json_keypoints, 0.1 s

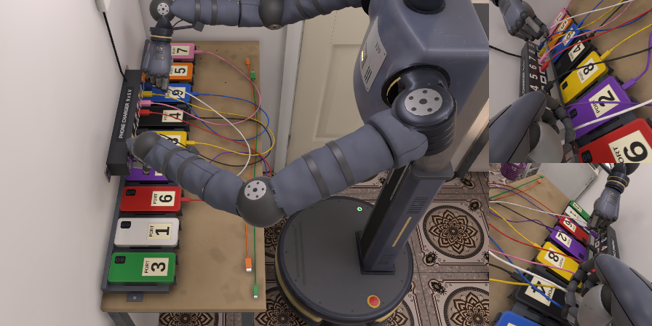R 630 -193 128, 8 4 -100, 7 100 4, 0, tips 18 40 107, 20 53 108, 7 45 63, -10 43 55, -22 42 50. L 656 79 110, 26 11 -96, -15 99 8, 0, tips 17 -41 107, 19 -53 108, 6 -46 62, -10 -43 55, -22 -42 50. Base. Camera 393 792 1144, 0 -58 -82, -100 -1 0
{"right": {"points": [620.2, -197.2, 247.8, 629.0, -202.5, 127.8, 630.4, -182.6, 128.7], "thumb": [17.9, 40.4, 107.2], "index": [19.7, 53.1, 108.5], "middle": [6.7, 44.8, 62.7], "ring": [-9.9, 43.2, 55.3], "little": [-21.9, 41.9, 50.3]}, "left": {"points": [623.9, 65.8, 224.6, 654.2, 89.1, 110.4, 657.2, 69.4, 108.9], "thumb": [17.1, -41.3, 107.2], "index": [18.9, -53.1, 108.2], "middle": [6.3, -45.7, 62.5], "ring": [-10.2, -43.5, 55.2], "little": [-22.0, -42.2, 50.4]}, "base": [0.0, 0.0, 0.000]}

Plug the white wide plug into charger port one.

{"right": {"points": [622.0, -197.6, 246.7, 630.7, -202.9, 126.7, 632.0, -183.0, 127.6], "thumb": [18.6, 51.5, 100.1], "index": [21.0, 42.8, 101.3], "middle": [6.7, 44.8, 62.8], "ring": [-10.0, 43.3, 54.9], "little": [-21.4, 41.7, 49.9]}, "left": {"points": [628.4, 66.6, 223.7, 659.4, 90.2, 109.8, 662.5, 70.5, 108.3], "thumb": [21.1, -63.2, 90.4], "index": [23.9, -33.2, 92.4], "middle": [6.2, -45.7, 62.6], "ring": [-10.7, -43.8, 55.9], "little": [-22.0, -42.2, 51.2]}, "base": [0.1, 0.0, 0.000]}
